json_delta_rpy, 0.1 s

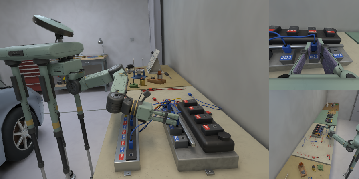R 916 -358 119, 94 16 -30, 19 -98 7, 18. Base. Camera 977 -1020 447, -29 91 -29, 96 28 -8

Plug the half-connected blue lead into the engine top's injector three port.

{"arm": {"position": {"x": 2.2, "y": 0.5, "z": -8.4}, "rotation": {"roll": 0.1, "pitch": 0.9, "yaw": 0.0}, "grip": 0.00}}
